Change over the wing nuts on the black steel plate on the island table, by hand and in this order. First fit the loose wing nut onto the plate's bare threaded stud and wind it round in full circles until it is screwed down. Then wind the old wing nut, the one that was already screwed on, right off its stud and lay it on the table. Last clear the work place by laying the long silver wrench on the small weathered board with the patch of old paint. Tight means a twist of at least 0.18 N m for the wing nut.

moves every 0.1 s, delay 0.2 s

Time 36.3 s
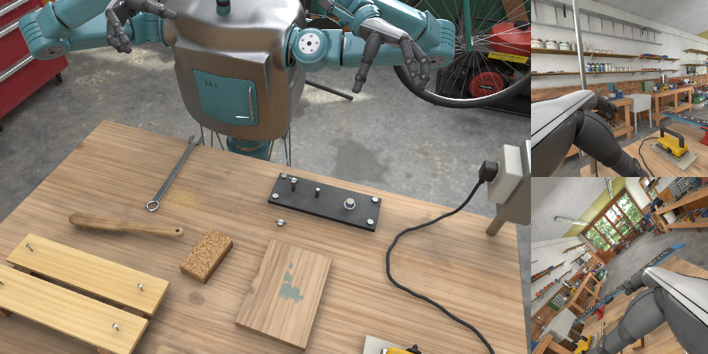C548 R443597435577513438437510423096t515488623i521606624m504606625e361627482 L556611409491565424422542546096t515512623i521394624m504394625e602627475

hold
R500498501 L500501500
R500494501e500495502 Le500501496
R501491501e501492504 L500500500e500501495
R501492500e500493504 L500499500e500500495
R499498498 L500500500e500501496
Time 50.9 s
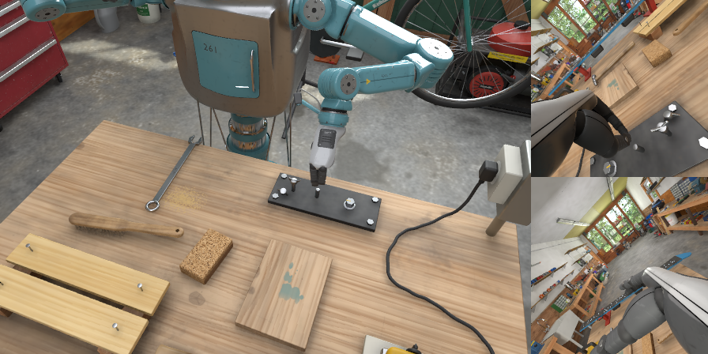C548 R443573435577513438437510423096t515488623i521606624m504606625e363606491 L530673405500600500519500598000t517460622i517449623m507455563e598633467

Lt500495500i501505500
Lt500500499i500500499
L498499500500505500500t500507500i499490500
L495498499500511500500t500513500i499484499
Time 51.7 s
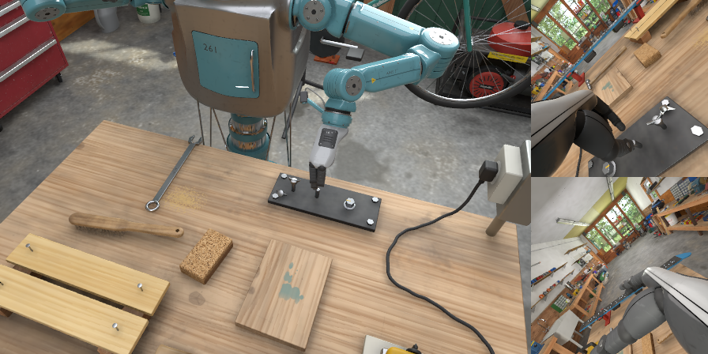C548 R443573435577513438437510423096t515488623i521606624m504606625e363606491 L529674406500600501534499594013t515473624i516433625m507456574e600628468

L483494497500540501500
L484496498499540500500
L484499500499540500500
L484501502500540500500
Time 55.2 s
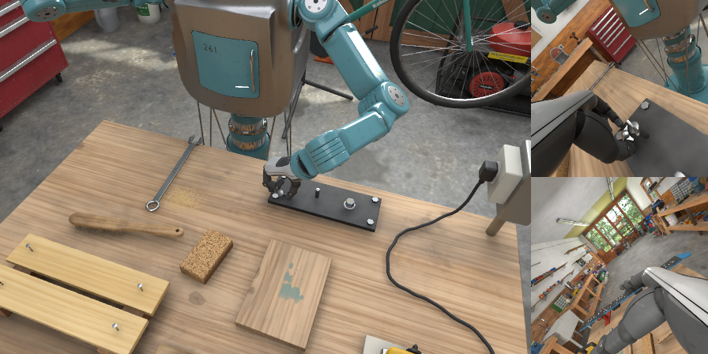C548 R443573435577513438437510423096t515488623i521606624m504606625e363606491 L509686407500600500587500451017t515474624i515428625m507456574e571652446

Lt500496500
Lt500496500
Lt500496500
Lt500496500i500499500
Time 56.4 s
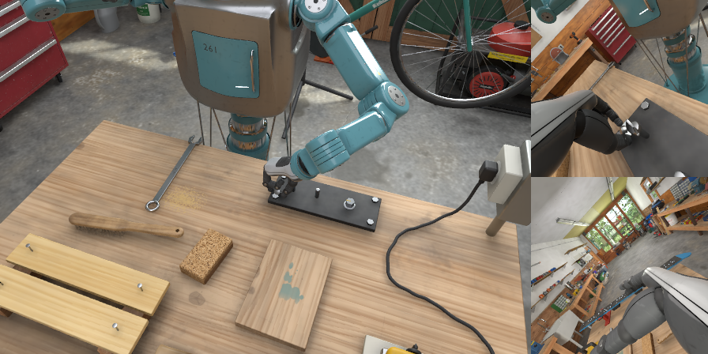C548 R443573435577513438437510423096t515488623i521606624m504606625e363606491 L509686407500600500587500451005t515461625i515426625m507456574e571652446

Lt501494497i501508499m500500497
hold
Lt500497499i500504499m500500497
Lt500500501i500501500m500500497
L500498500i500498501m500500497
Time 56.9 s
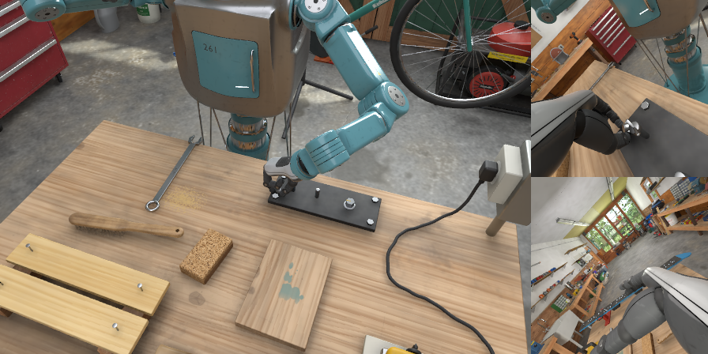C548 R443573435577513438437510423096t515488623i521606624m504606625e363606491 L509686407500600500587500451000t516457623i516432624m507456571e571652446

L500495500t500504502i500499501m500500505
L500492500t500499501i500503501
L500492500i500504500
L500495499i500506500
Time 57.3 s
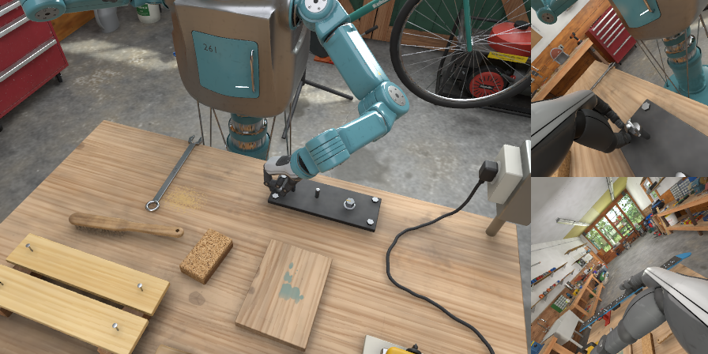C548 R443573435577513438437510423096t515488623i521606624m504606625e363606491 L509685407500600500587500451001t516459624i516430625m507456570e571651446

Li500506500
Li500505500
L500500500i500506500
Lt499503500
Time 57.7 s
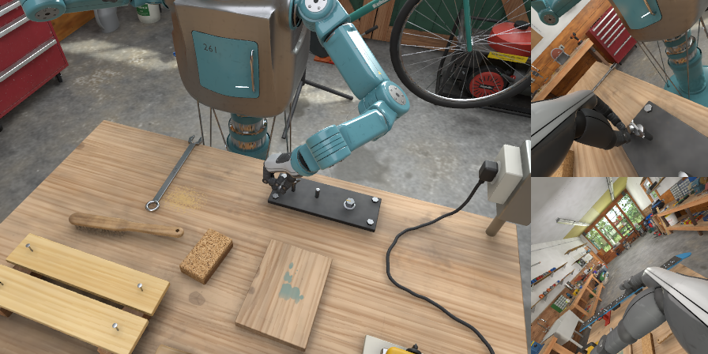C548 R443573435577513438437510423096t515488623i521606624m504606625e363606491 L509683407500600500587500451000t516457625i516437626m507456575e571651446

Lt500512500i500497500
L500499500502500499500t500517500i500490500
L499499500503501499500
L498500501503502498500
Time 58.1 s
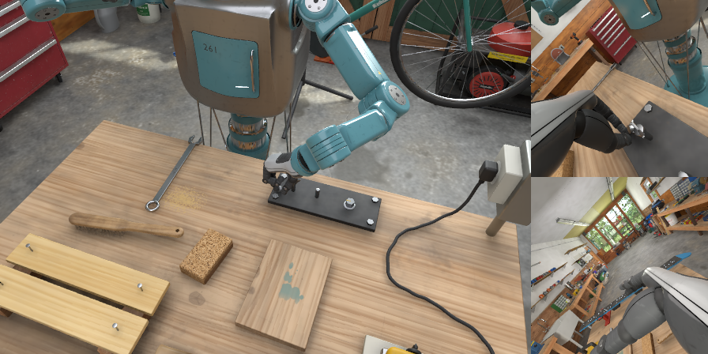C548 R443573435577513438437510423096t515488623i521606624m504606625e363606491 L509683407500600500587500451001t515464625i516439626m507456575e571651446

L497501503504503497500
L497502504506504496500
L497504503505504497500
L498506503503502498500
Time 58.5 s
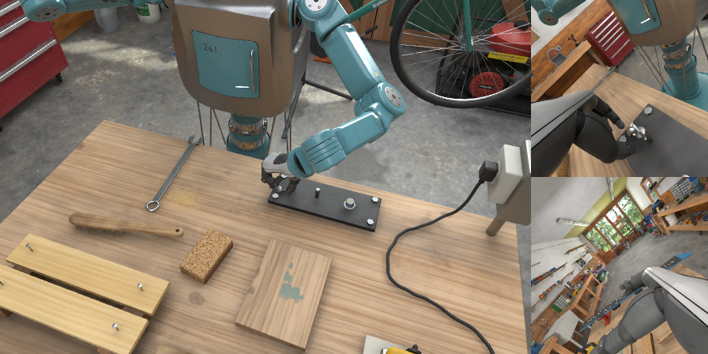C548 R443573435577513438437510423096t515488623i521606624m504606625e363606491 L509683408504600506586500448016t515474625i516431626m507456575e568651444

L500505502
L500504501
hold
hold
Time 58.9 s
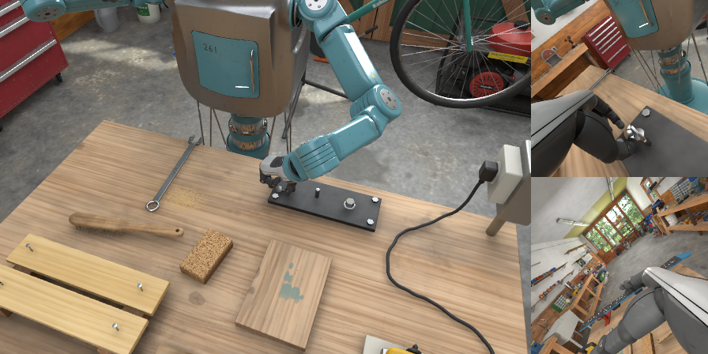C548 R443573435577513438437510423096t515488623i521606624m504606625e363606491 L508685409507599510584500446016t515475625i516431626m507456575e565651443

hold
L501500501502498503500
L501500501503496505500t500496500i500504500
L501500501503497504500t500494500i500506500
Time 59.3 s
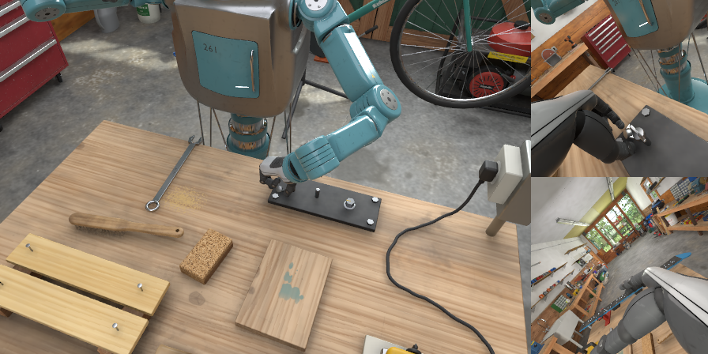C548 R443573435577513438437510423096t515488623i521606624m504606625e363606491 L508685409507599510584500446016t515475625i516431626m507456575e565651443

Lt500494500i500507500
Lt499495500i500507500
Lt499495500i500507500
Lt500497499i500504499
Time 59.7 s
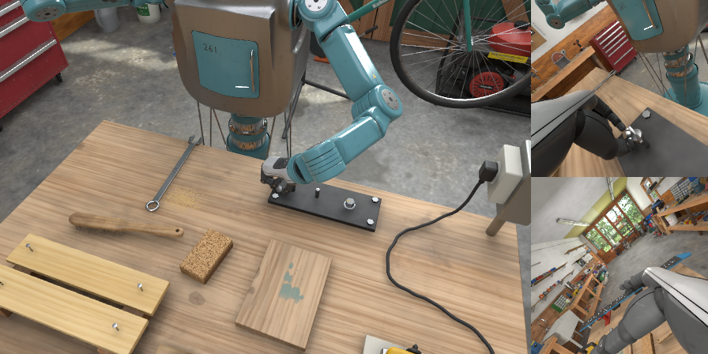C548 R443573435577513438437510423096t515488623i521606624m504606625e363606491 L508685410501599514586506449007t516469625i516437626m507456575e567652444

L500501500t501494498i501507497m500500497
Lt501493497i501508496
Lt501491497i502509497m500500497
Lt501491498m500500497
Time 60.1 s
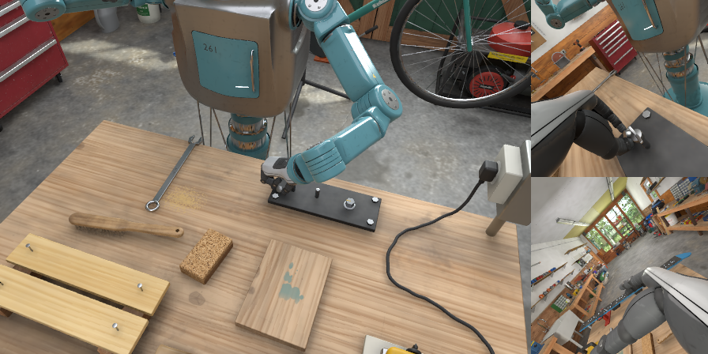C548 R443573435577513438437510423096t515488623i521606624m504606625e363606491 L508685410501599514586506449005t515468625i515440626m507456573e567652444

Lt500498500i500502500m500500497
Lt499502501i499498501m500500497
Lt499502502i499498502m499501505
Lt500500502i500499502
Lt500497501i500502501
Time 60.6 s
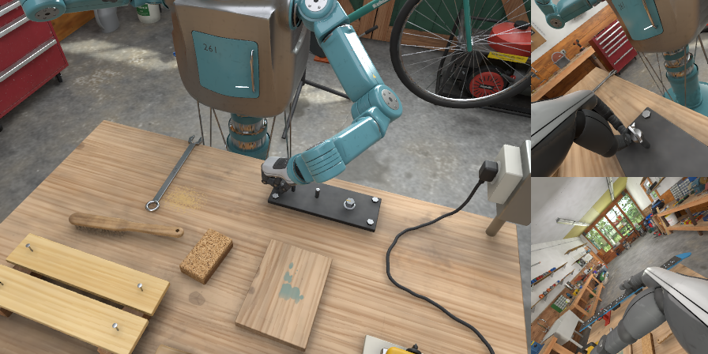C548 R443573435577513438437510423096t515488623i521606624m504606625e363606491 L508685410501599514586506449000t516461623i517447624m507456569e567652444

Lt500495500i501505500
Lt500496499
Lt500494498i501506498m500500497
hold
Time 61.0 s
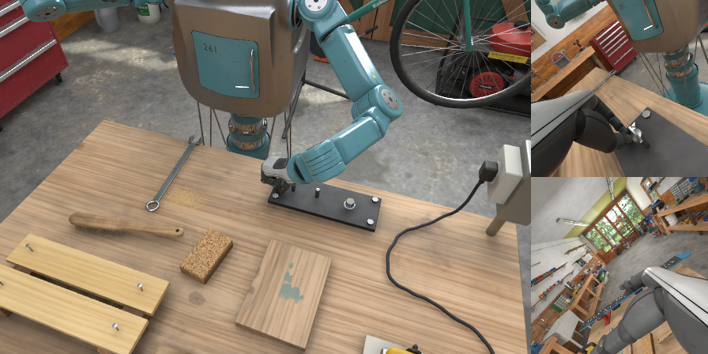C548 R443573435577513438437510423096t515488623i521606624m504606625e363606491 L508685410501599514586506449000t515461625i516446626m506457574e567652444

L500499500t500496499i500504499
L499497499499500499500t500502500i499498500m501500500
L497493499497497498500t500510500i499490500m500500502
L494488501495491498500t500513500i498483501
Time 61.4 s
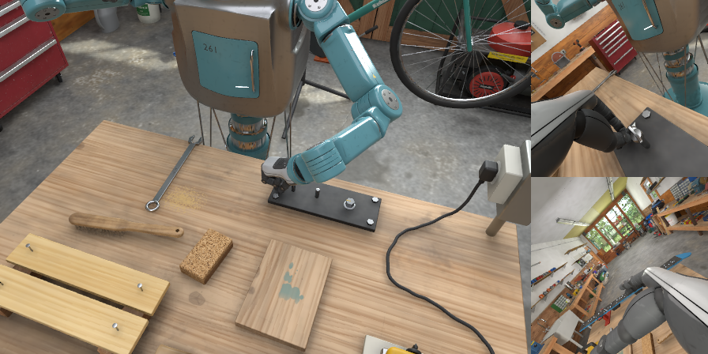C548 R443573435577513438437510423096t515488623i521606624m504606625e363606491 L508685410501599514586506449000t515459624i517448626m506457572e567652444

L493485503493482498500i499488500
L492484505492472499500m500500501
L492486507490464500500
L494490508489460499500
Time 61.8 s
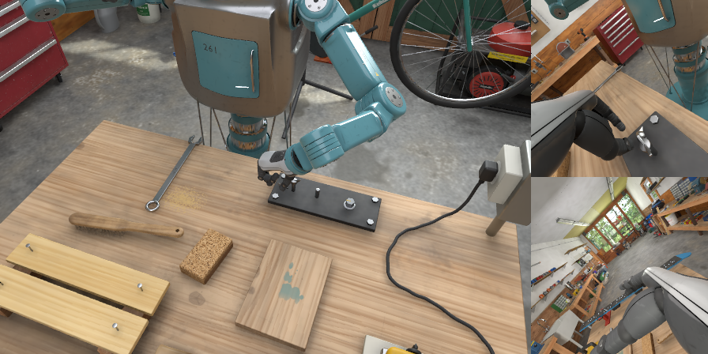C548 R443573435577513438437510423096t515488623i521606624m504606625e363606491 L506681410503600507592500461010t515470624i515434626m506457574e570651445

L497495507489459498500
L499498506489460496500
L500500506489460495500
L501501505489459494500
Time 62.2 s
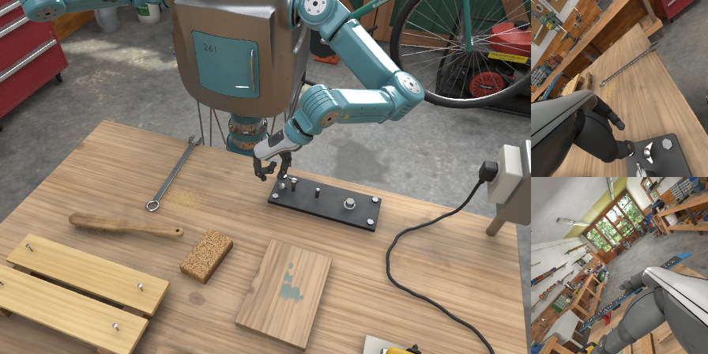C548 R443573435577513438437510423096t515488623i521606624m504606625e363606491 L504677412505600495600496509012t515472624i515434626m506457574e582649454

L501501504489460495500
L501501503489463495500
L503503502491469496500
L504507500494479497500
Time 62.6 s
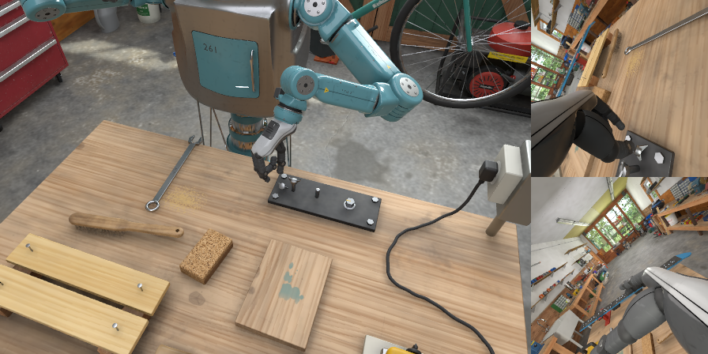C548 R443573435577513438437510423096t515488623i521606624m504606625e363606491 L505677414520597485573495568012t515472624i515434626m506457574e579652454

L505509499497488497500
L505508499499495498500
L503506499
hold
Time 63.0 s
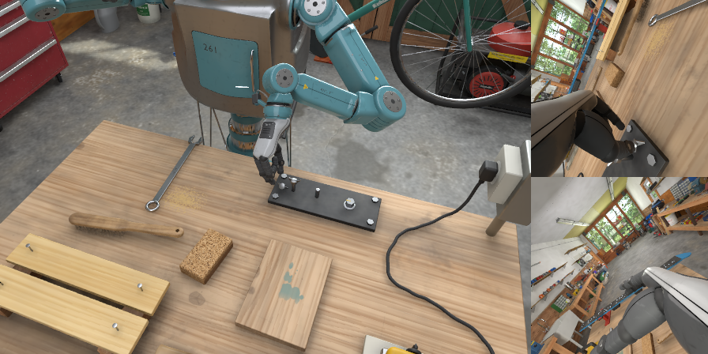C548 R443573435577513438437510423096t515488623i521606624m504606625e363606491 L507679414530594484546500589012t515472624i515434626m506457574e572658452

hold
hold
L502503499499500499500
L504507499499500497500
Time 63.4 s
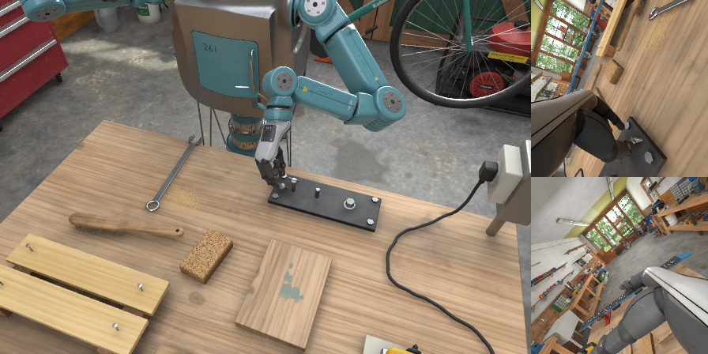C548 R443573435577513438437510423096t515488623i521606624m504606625e363606491 L507681414530594484545500589012t515472624i515434626m506457574e572658452

L505511498499501497500
L505512498499501497500
L504510499
L503506499
